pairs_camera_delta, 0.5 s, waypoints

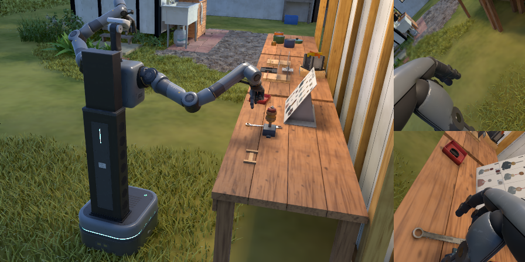R 329 -153 2142, 1 93 37, 46 -33 82, 49, tips 17 2 123, 28 90 125, 6 44 75, -13 40 66. L -463 -686 2637, -4 91 40, -31 37 -88, 96, tips 17 13 122, 29 -106 123, 6 -107 125, -18 -107 121. Base. Camera 1719, 4 -91 -41

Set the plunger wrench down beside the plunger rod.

R: position x=+0 y=+23 z=+30 rotation rx=+1.4 ry=-8.0 rz=-1.7 grip=-30 thumb thumb_x=+1 thumb_y=+22 thumb_z=-15 index index_x=-1 index_y=-19 index_z=-17 middle middle_x=+0 middle_y=-1 middle_z=-1 ring ring_x=+0 ring_y=+0 ring_z=-1 | L: position x=+0 y=+0 z=+0 | base forward=+0 left=+0 turn_left=+0.0
